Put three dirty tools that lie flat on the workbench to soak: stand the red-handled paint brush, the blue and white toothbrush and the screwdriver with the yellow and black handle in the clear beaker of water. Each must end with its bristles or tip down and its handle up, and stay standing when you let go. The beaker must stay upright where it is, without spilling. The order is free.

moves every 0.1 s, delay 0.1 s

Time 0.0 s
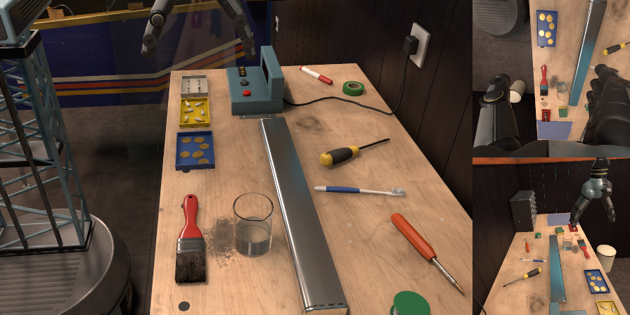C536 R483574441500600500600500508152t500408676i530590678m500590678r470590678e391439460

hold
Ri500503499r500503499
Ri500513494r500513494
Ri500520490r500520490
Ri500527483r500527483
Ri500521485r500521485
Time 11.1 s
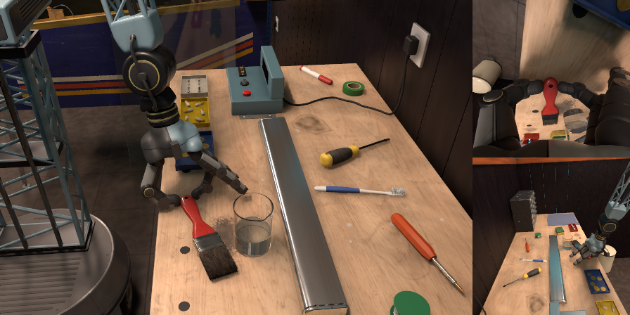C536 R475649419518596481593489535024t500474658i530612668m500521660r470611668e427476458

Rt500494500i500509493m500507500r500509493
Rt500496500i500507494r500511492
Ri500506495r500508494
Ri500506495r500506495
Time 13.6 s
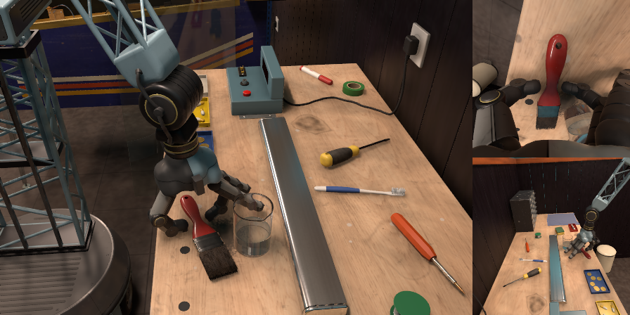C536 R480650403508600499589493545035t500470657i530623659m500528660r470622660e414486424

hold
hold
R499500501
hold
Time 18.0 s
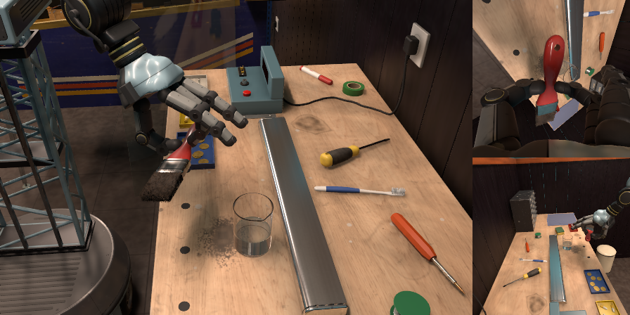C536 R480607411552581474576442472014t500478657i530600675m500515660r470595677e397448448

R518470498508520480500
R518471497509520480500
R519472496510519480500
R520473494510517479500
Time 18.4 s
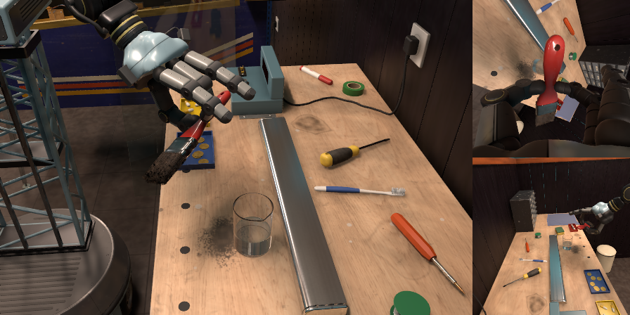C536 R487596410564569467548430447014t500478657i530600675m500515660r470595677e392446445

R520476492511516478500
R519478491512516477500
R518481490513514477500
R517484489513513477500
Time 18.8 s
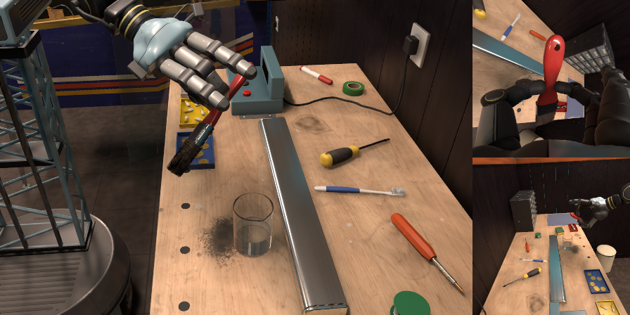C536 R496586407575553460509432427014t500478657i530600675m500515660r470595677e389448437

R514488487514512476500
R513490487514510475500
R511494487515509475500
R509497486515508475500
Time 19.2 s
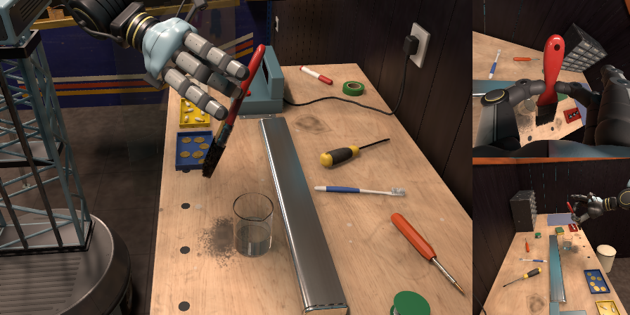C536 R502580401582534455474452416013t500478657i530600675m500515660r470595677e387456423

R507501486515507476500
R505505486515505477500
R504508487513503480500
R503510487510502484500e500538474
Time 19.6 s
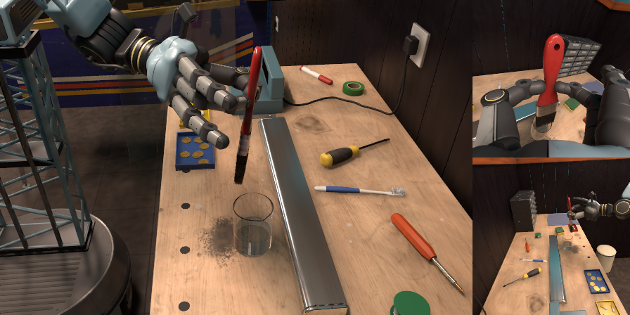C536 R506581394586514452453488413013t500478657i530600675m500515660r470595677e385477403

R503514490507501488500
R504515493504500492500
R503511496502500497500
hold
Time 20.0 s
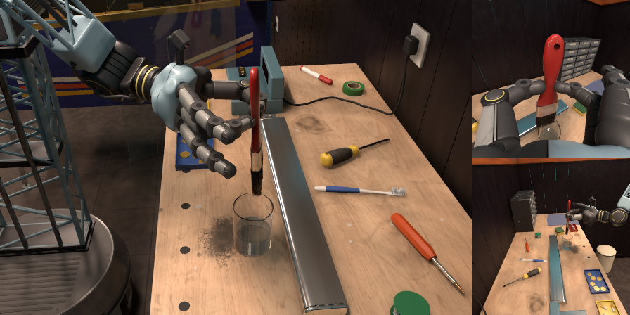C536 R507587391587508451451500413013t500479657i530600675m500515660r470595677e386488397

R499499501500500500500
Rt500504500i500499500m500491495
hold
Ri500498500
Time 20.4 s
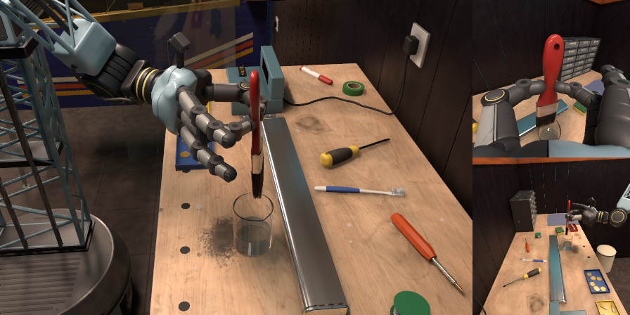C536 R507587391587508451451500413013t500479657i530599675m500515660r470595677e386488397

R500502500t500504499i500497501
R499507499
R499514497499500502500
R498520496498500503500
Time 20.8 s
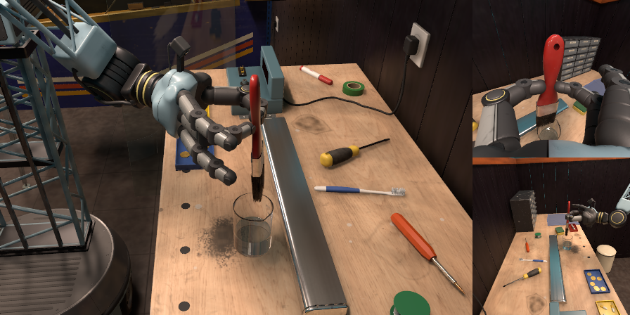C536 R507589390587508451451500413013t500479658i530596676m500515660r470595677e386489396

R499523497499500503500
R500526498500500503500
R503527499500500504500
R505526500501500506500t500502500i500499501m500493496
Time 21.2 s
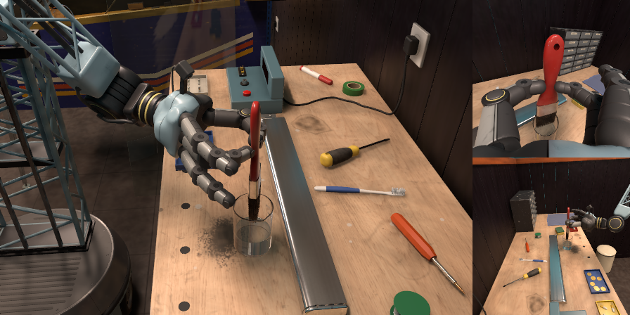C536 R507601389587512451451496413013t500479658i530596676m500515660r470595677e390497395

R506524500501500508500t500503499m500492495
R506522499501500508500i500499500m500491495
R505520500501500507500t500504498
R504517500501500505500
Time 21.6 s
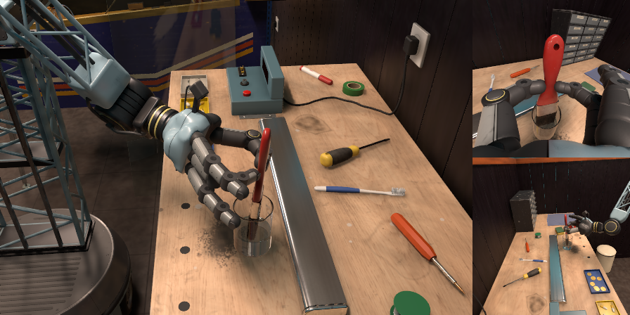C536 R510610389585521451452492413013t500478658i530594676m500515660r470595677e393499396

R502514500501500503500
R500510500t500503499m500492495
R500506500500500501500t500501500i500501500m500494496r500501499
Ri500506498m500495497r500505497
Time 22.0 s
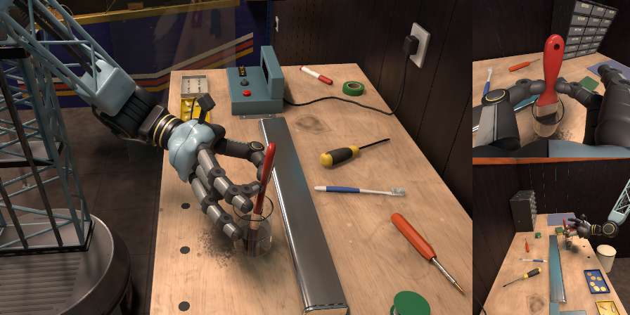C536 R511616389584524452452491412013t500479658i530595676m500515660r470595677e395503396

Ri500508496r500508496
Ri500508496r500509496
Ri500506496r500507496
hold
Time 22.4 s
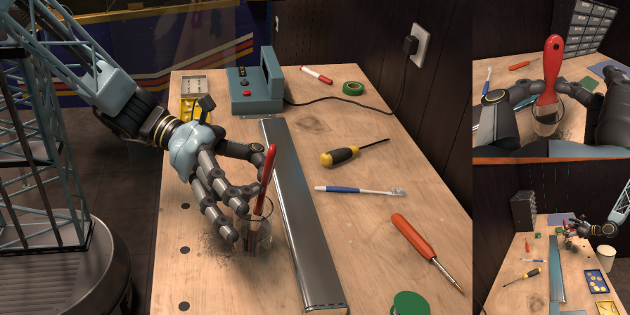C536 R511616389584525452452491413014t500478658i530603672m500515660r470604672e395503396

Ri500502499m500496498
Rt500501500i500500501m500498499r500500501
Rt500499500i500498502m500501500r500498501
hold
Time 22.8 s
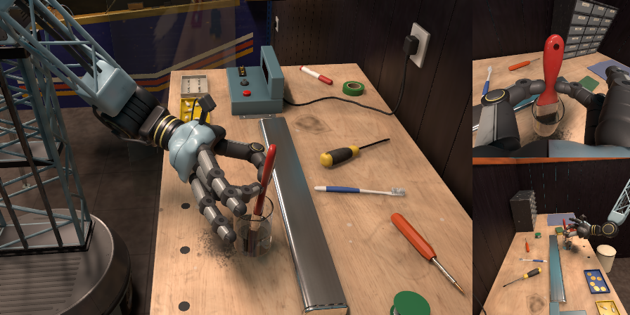C536 R511616389584525452452491413015t500478658i530605671m500516661r470605671e395503396

Rt500499500m500501500
Rt500498500i500499500m500501500
Rt500497500m500503500
Rt500494500i500506496m500508500r500506497
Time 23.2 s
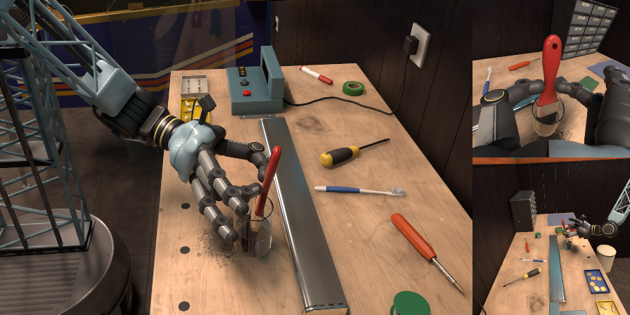C536 R511616389584525452452491413017t500476658i530603672m500517661r470603672e395503396

Rt500494500i500514491m500508500r500511493
Ri500515490r500514491
Ri500513490r500513491
Rt500499500i500508493r500510492
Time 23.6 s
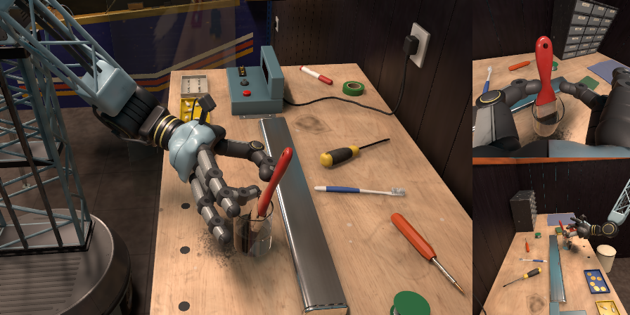C536 R511616389584525452452491413031t500471658i530617663m500525661r470616664e395503396

Rt500501500i500506495m500501499r500506495
Rt500502500
Rr500504496
Rr500502498
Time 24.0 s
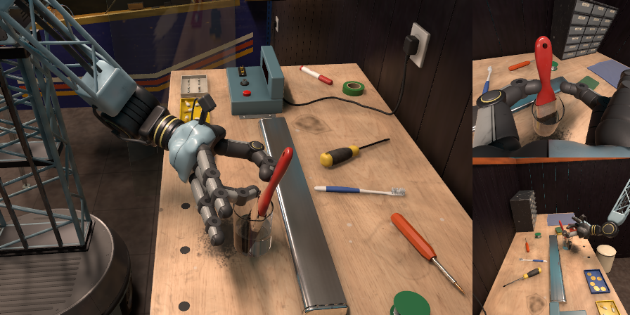C536 R511616389584525452452491413031t500472658i530625657m500526660r470623658e395503396

hold
R499499500r500503497
R494496505
R488491511e499489504
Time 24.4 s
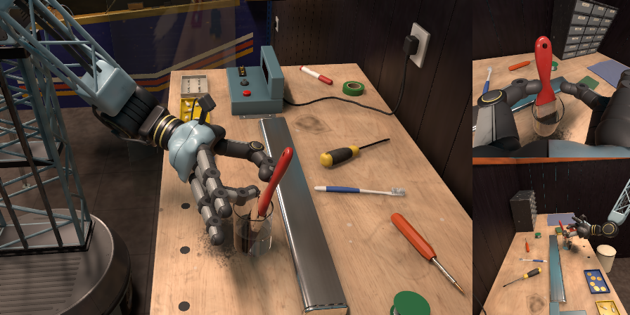C536 R510616389584525452452491413031t500472658i530625657m500526660r470622659e395503396

R487485523
R490481535500500501500
R500480547500500505500
R513481554500499510500
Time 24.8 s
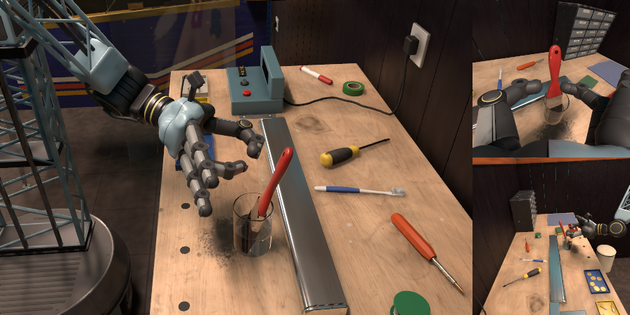C536 R506608403583527452453490412031t500472658i530625657m500526660r470622659e397493402

R524486555500497516500
R531491552500496521500
R532497542501496522500
R532501533502496522500
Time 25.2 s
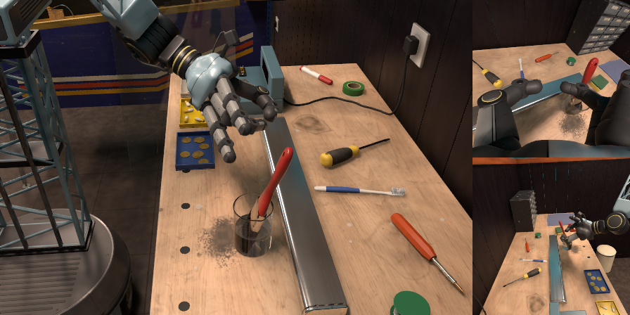C536 R518605425576548456462478410031t500472658i530625657m500526660r470622659e407479420

R530505525502495521500
R525507518502495518500
R521509511502496516500
R519510507502496515500
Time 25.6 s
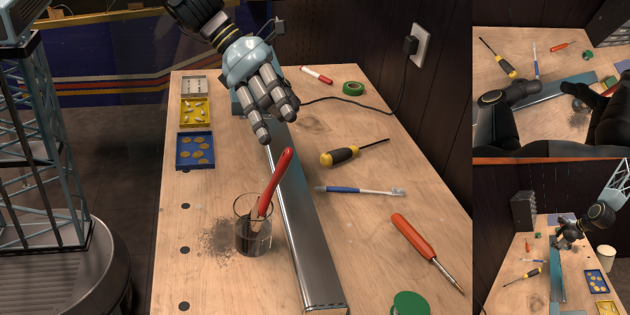C536 R529608433563568462475472407031t500472658i530625657m500526660r470622659e415474436

R517510504503497514500e514503520
R516512501504498512500e511511506
R515513498505499511500e509520493
R515515497506499511500e508529481
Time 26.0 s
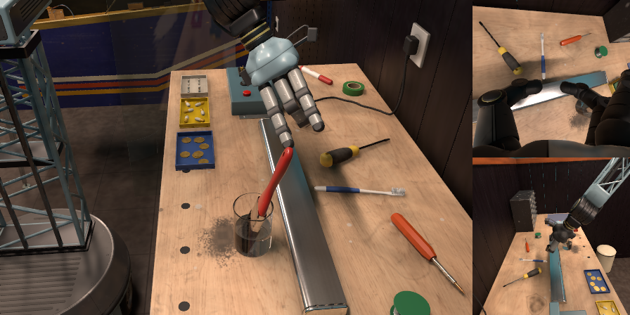C536 R536613435552579468482473405031t500472658i530625657m500526660r470622659e419476441

R515517495506500512500e507538473
R516520492507500513500
R518524491508500514500
R517525491508500513500e517549494
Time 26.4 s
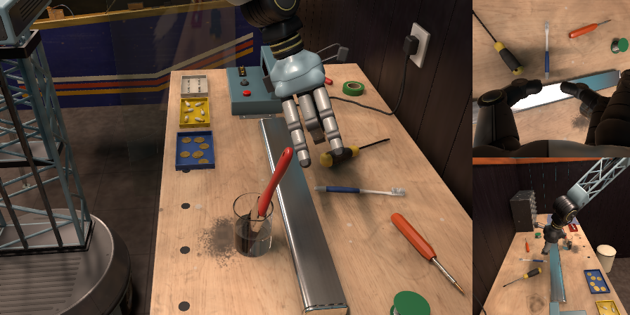C536 R543621433537590476487480403031t500472658i530625657m500526660r470622659e423492432

R515524492507500512500e519546504
R515521493506500511500e519549507
R514523493506500510500e520553510
R513526493505501509500
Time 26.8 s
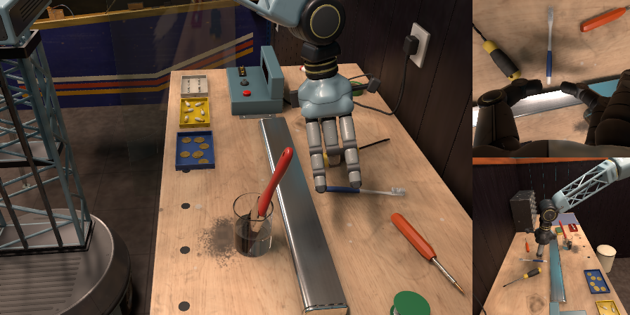C536 R551632429517598488490490401031t500472658i530625657m500526660r470622659e433519433

R512526495504501507500
R508523497502500504500
R504518497
R501509499500500500500
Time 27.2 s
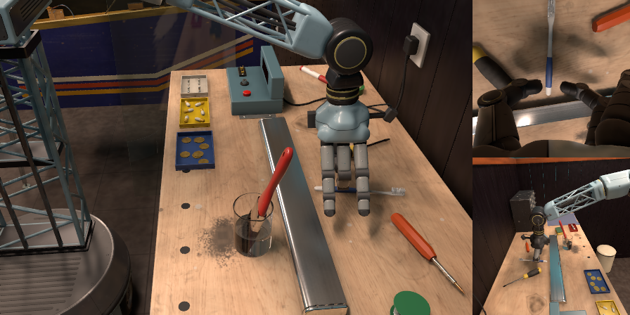C536 R555642428510599492490493401031t500472658i530625657m500526660r470622659e438535439

R500502499
hold
hold
hold
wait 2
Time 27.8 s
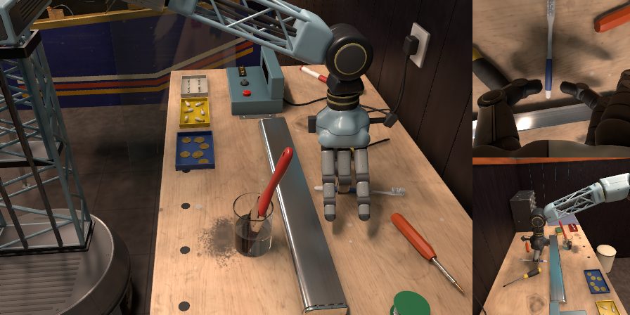C536 R555643428510599492490493401031t500472658i530625657m500526660r470622659e439538440

R500499500
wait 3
R500501500
R500503501
R501504501
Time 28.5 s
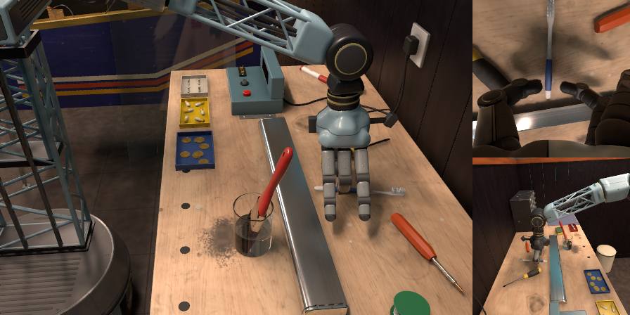C536 R555644428510599492490493401031t500472658i530625657m500526660r470622659e439539440

R502504502500499500500
R503504502
R503505502
R502505501
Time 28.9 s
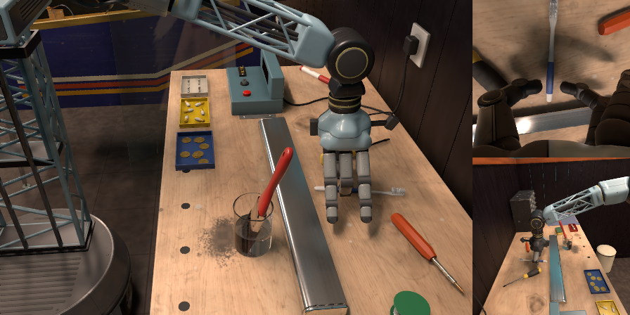C536 R557645429510599492491493401031t500472658i530625657m500526660r470622659e439541442

R501505500499500500500
R500504500
R499505500
R499505500
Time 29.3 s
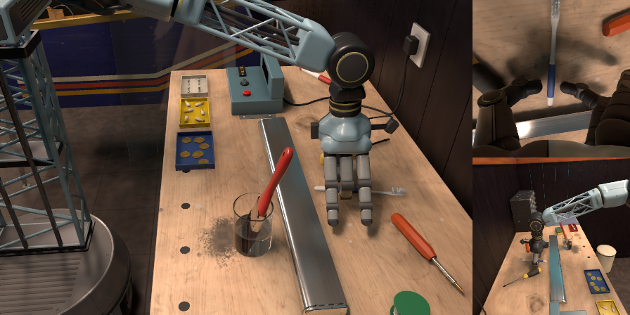C536 R557648429510599492491493401031t500472658i530625657m500526660r470622659e440544444

R500506500
R500506500
R499506500
R499499500
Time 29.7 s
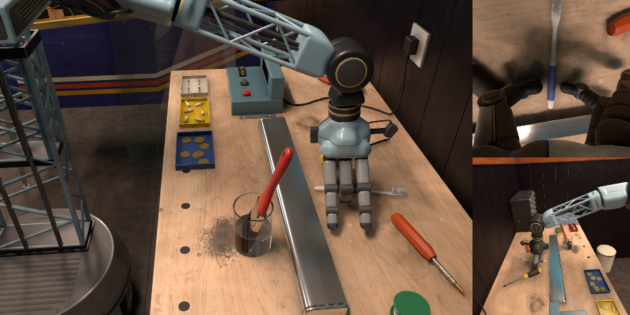C536 R557650429510599492491493401030t500473657i530625657m500526660r470622659e440546445

hold
hold
hold
hold
hold
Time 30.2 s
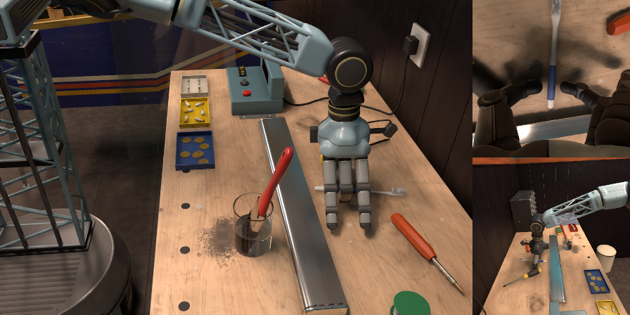C536 R557650429510599492491493401030t500472658i530625657m500526660r470622659e440546444

Rt500501500m500499500r500503497
Rt500504500m500495500
Rt500505500
Rm500495500r500503497
Rt500503500m500495500
Rt500503500m500495500
